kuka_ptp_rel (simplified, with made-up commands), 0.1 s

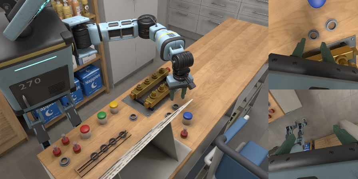R joints 40 132 6 116 -42 92 -157, 307 -394 345, 0 0 -100, 0 -100 0, 110. L joints 123 68 -105 85 -86 84 -10, 504 497 73, 0 1 -100, -43 -90 0, 44. Torso joints 439. Base. Camera 989 -93 763, -62 43 -65, 59 80 -3

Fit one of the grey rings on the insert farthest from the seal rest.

R: PTP_REL {A1 -0.09, A2 0.04, A3 0.06, A4 -0.03, A5 0.02, A6 -0.03, A7 0.01}
L: PTP_REL {A1 -1.71, A2 -0.33, A3 -0.21, A4 -0.42, A5 -0.34, A6 -1.83, A7 -0.05}
